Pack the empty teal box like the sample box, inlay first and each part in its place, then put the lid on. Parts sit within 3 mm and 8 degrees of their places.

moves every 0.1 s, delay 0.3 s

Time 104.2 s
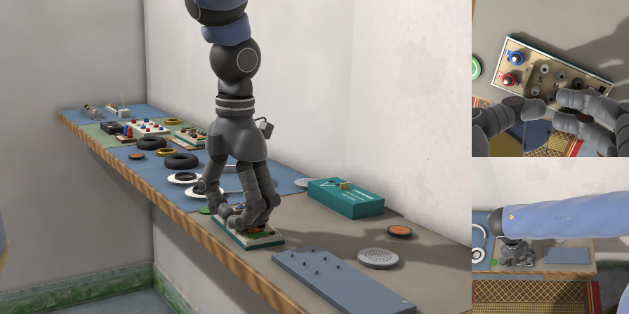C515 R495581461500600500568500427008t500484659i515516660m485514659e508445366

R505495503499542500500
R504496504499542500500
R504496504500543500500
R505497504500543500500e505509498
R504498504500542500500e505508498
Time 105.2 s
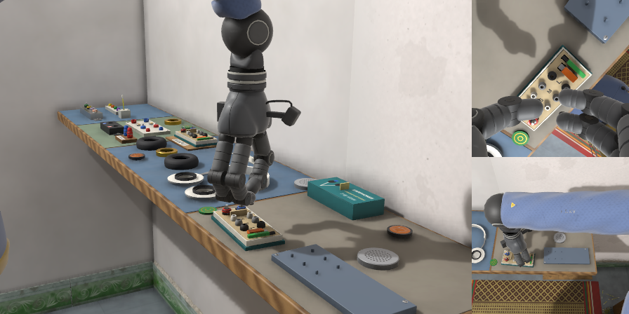C515 R500572464500600500447500415016t500480659i515519660m485518661e511449362

R504499504500542500500e500500503
R504499504500541499500e495491504
R504499504500542500500e497495503
R505499504500542500500
R506499504500542500500e504508501
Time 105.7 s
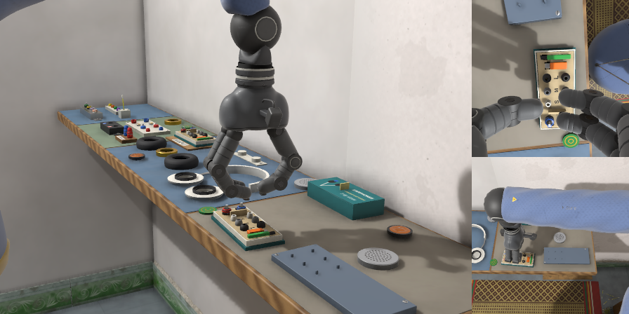C515 R503571466500600500403500477016t500480659i515519660m485518661e513453363

R506499504500543500500e497494504
R506498505500543500500e496492505
R506498505500542500500e501502502
R508500506500542501500e504508502
R507499505500533500500e499499504
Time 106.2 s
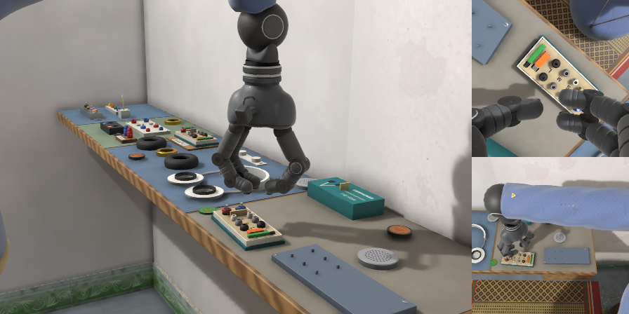C515 R506570468500600500415500553016t500480659i515519660m485518661e513452364

R503499503500516500500e497495503
hold
R499501500500500500500
hold
R495502504500497500500
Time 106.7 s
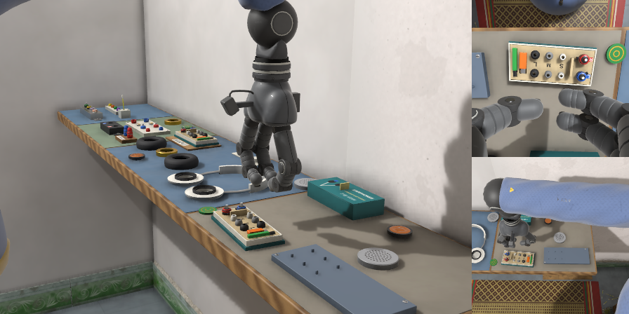C515 R510569470500600500460500592016t500480659i515519660m485518661e512452366

R489505510500491500500
R483509517500484500500
R479512521500478499500
R481514519500479499500
R486514514500485500500
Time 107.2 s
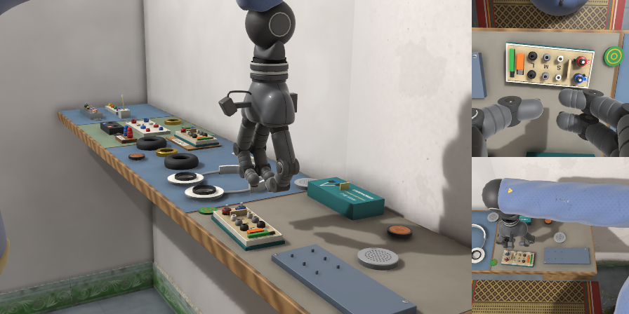C515 R508570471500600500455500589016t500480659i515519660m485518661e512452368

R492511508500491500500
R496506503
hold
R499500500
hold
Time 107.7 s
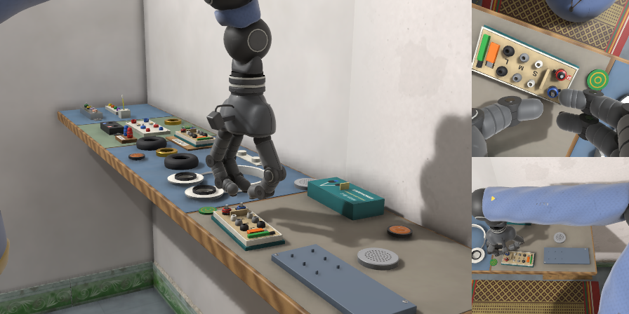C515 R500576479500600500431500572016t500480659i515519660m485518661e512453378

R499504501
R498510501e501503502
R498513501
R499511501500499500500
R500508500
